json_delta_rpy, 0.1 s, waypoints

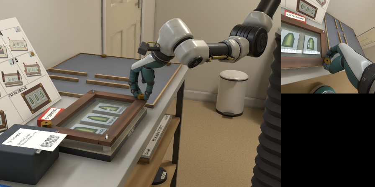R 564 -322 67, 1 1 -100, 2 -100 -1, 17, tips 14 29 124, 23 62 125, 6 61 124, -10 42 57, -22 42 51. Base. Camera 1235 373 434, -65 -68 -35, -73 68 3

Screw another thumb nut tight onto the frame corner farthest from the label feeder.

{"arm": {"position": {"x": 0.4, "y": 1.2, "z": 0.4}, "rotation": {"roll": -0.6, "pitch": 0.7, "yaw": -20.5}, "grip": 0.02, "thumb": {"thumb_x": 5.0, "thumb_y": 23.0, "thumb_z": -8.0}, "index": {"index_x": -2.0, "index_y": -12.0, "index_z": -4.0}, "middle": {"middle_x": 0.0, "middle_y": -10.0, "middle_z": -4.0}, "ring": {"ring_x": 0.0, "ring_y": 2.0, "ring_z": -1.0}, "little": {"little_x": 0.5, "little_y": -0.5, "little_z": 0.6}}, "base": {"forward": 0.1, "left": -0.1, "turn_left": 0.0}}
